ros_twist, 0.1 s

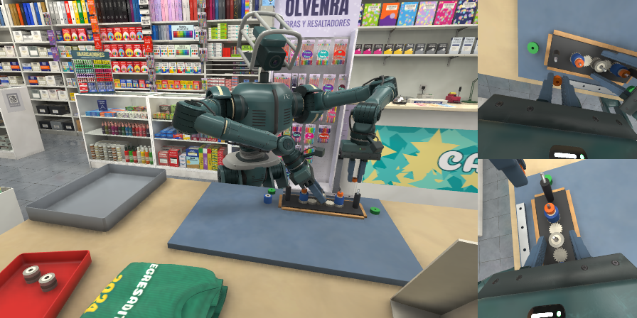R 460 17 62, 35 54 -76, 85 -53 1, 46. L 486 119 120, 0 0 -100, -53 -85 0, 17. Base. Camera 1043 -482 454, -88 32 -35, 34 94 1

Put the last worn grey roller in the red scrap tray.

right_twist: {linear: {x: 0.000, y: 0.000, z: 0.000}, angular: {x: 0.00, y: 0.00, z: 0.00}}
right_gripper: {position: 0.006}
left_twist: {linear: {x: 0.000, y: 0.000, z: 0.000}, angular: {x: 0.00, y: 0.00, z: 0.00}}
left_gripper: {position: 0.000}
cmd_vel: {linear: {x: 0.000, y: 0.000}, angular: {z: 0.00}}
